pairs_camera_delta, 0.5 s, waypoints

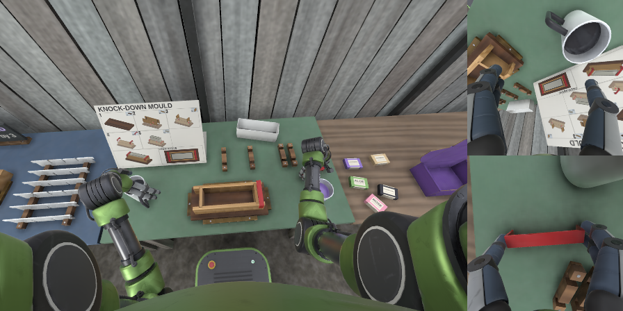R 391 80 955, 6 62 79, -91 36 -21, 115, tips 0 -68 145, 12 63 147, -12 64 146. L -347 106 735, 22 22 95, -81 -50 30, 126, tips 0 75 145, 12 -74 146, -12 -74 146. Base. Camera 1704, 0 -51 -86

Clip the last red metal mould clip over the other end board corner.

R: position x=+0 y=-5 z=-7 grip=-21 thumb thumb_x=+0 thumb_y=+43 thumb_z=+1 index index_x=+0 index_y=-33 index_z=+1 middle middle_x=+0 middle_y=-36 middle_z=+1 | L: grip=-3 thumb thumb_x=+0 thumb_y=-9 thumb_z=+0 index index_x=+0 index_y=+9 index_z=+0 middle middle_x=+0 middle_y=+9 middle_z=+0 | base forward=+0 left=+0 turn_left=+0.0
